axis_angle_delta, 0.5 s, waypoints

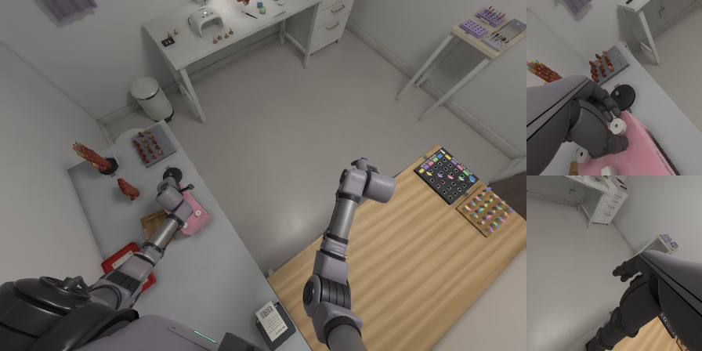R 597 -185 315, 0 0 -100, 100 0 0, 96, tips 15 -12 123, 26 105 124, 5 106 125, -16 106 122, -40 102 103. L 327 488 132, 0 -1 -100, -48 -88 1, 32, tips 15 -23 125, 23 -70 126, 5 -70 126, -11 -40 66, -27 -38 59. Base. Camera 212 21 1052, 34 14 -93, 38 -93 0

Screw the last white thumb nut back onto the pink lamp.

right position: 0.0 0.0 0.0
left position: 0.0 0.1 0.0; rotation: 0.00 0.00 1.00 58.6; gripper: 3.1; thumb: 0.0 0.0 0.0; index: 0.0 -0.1 0.0; middle: 0.0 -0.1 0.0; ring: 0.0 0.0 0.0; little: 0.0 0.0 0.0
base: 0.0 0.0 0.0
